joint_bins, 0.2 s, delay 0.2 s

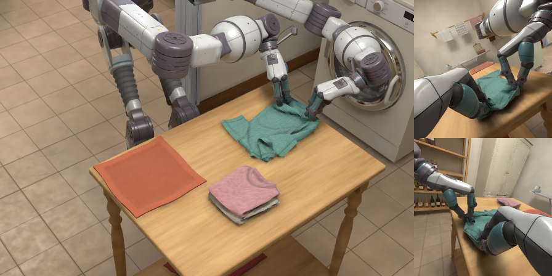R joints 128 -4 -101 110 -132 108 -31, 608 267 836, 31 21 -93, 83 -53 16, 0, tips 20 52 153, 30 63 155, 4 59 153. L joints 88 55 -43 84 124 -85 -63, 725 297 840, -16 -37 -92, -7 93 -36, 0, tips 22 -47 154, 30 -65 156, 4 -60 153. Torso joints 283. Base. Camera 1913 -742 2073, -66 36 -66, 45 89 3

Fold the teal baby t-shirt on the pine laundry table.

126 129 129 129 122 129 122 0 128 128 128 128 128 128 128 128 128 126 135 127 139 119 146 148 0 128 128 128 128 128 128 128 128 128 127 128 128 128
